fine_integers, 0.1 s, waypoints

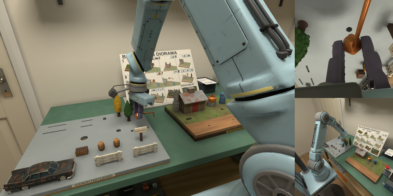R 490 137 83, -5 13 -99, -94 -35 0, 21. Base. Camera -37 244 370, 88 -26 -39, -29 -96 -3
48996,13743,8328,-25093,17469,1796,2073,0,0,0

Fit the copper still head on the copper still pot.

49729,9170,11101,-25022,17585,1810,1628,-3,31,-1
